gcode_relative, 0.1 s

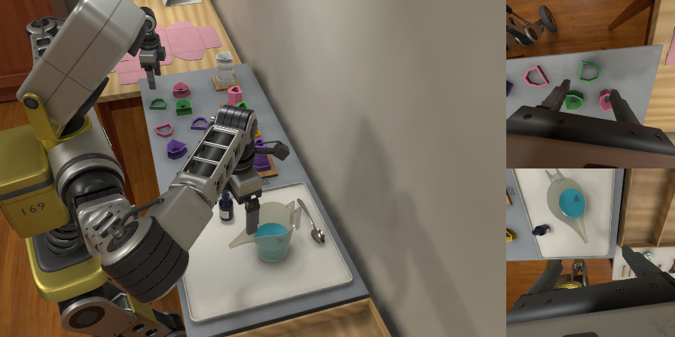R 295 -276 1122, 0 0 -100, 0 -100 0, 110. L 354 481 966, 0 0 -100, 50 87 0, 73. Base. Camera 45 -815 1806, 33 63 -70, 89 -46 1

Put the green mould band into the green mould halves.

T2 G91 G1 X-0.2 Y-0.4 Z-3.5 A0.0 B0.0 C0.3 S73.4
